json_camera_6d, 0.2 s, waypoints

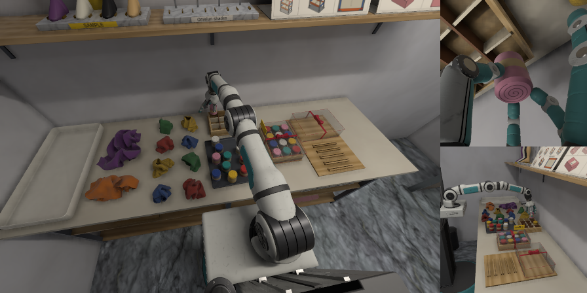R -46 -274 1094, -4 34 94, -15 -93 33, 47, tips 0 -32 146, 94 -30 143, 18 25 146, -18 25 147, -92 -30 143. Base. Camera 853, 0 -59 -81
{"arm": {"position": [-0.046, -0.274, 1.094], "rotation": [-0.987, 0.131, -0.092, -0.155, -0.930, 0.334], "gripper": 0.047, "thumb": [0.000, -0.032, 0.146], "index": [0.094, -0.030, 0.143], "middle": [0.018, 0.025, 0.146], "ring": [-0.018, 0.025, 0.147], "little": [-0.092, -0.030, 0.143]}, "base": [0.000, 0.000, 0.000]}

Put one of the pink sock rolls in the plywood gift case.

{"arm": {"position": [-0.047, -0.255, 1.119], "rotation": [-0.987, 0.128, -0.098, -0.153, -0.931, 0.333], "gripper": 0.031, "thumb": [0.000, -0.026, 0.144], "index": [0.093, -0.030, 0.143], "middle": [0.015, 0.022, 0.144], "ring": [-0.015, 0.021, 0.144], "little": [-0.093, -0.030, 0.143]}, "base": [0.000, 0.000, 0.000]}
